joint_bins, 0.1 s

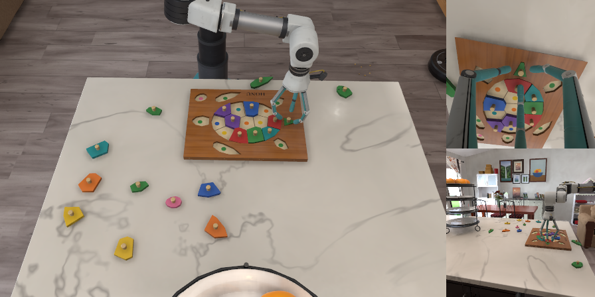R joints 85 70 -94 89 88 -82 106, 546 -539 49, -1 0 -100, 5 -100 0, 46, tips 0 -30 200, 25 14 199, -25 14 199. Torso joints 438. Base. Camera 697 -1412 1013, -25 55 -80, 91 41 0

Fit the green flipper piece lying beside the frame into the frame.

129 134 129 143 126 126 138 72 128 128 128 128 128 128 128 128 128 128 128 128 128
